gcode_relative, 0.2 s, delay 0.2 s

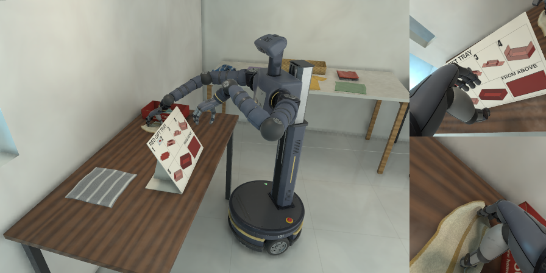R 710 -341 804, 2 -1 -100, 87 -50 2, 96, tips 16 -9 123, 20 99 126, 4 104 126, -12 104 122, -27 100 105. L 479 156 1054, 10 -2 -99, -97 23 -10, 52, tips 15 -13 124, 21 -80 125, 4 -80 126, -13 -81 122, -27 -83 110. Base. Camera 753 1405 1703, -19 -85 -50, -97 22 -1

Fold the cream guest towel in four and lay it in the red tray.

T1 G91 G1 X-4.7 Y0.1 Z12.9 A0.0 B0.0 C0.0 S90.4
T1 M100 (thumb) -0.6 -0.1 0.6
T1 M100 (middle) 0.0 -2.9 0.2
T1 M100 (ring) 0.0 -2.8 0.0
T1 M100 (little) 0.9 -1.0 1.0
T2 G91 G1 X0.0 Y0.0 Z0.0 A0.0 B0.0 C0.0 S52.1
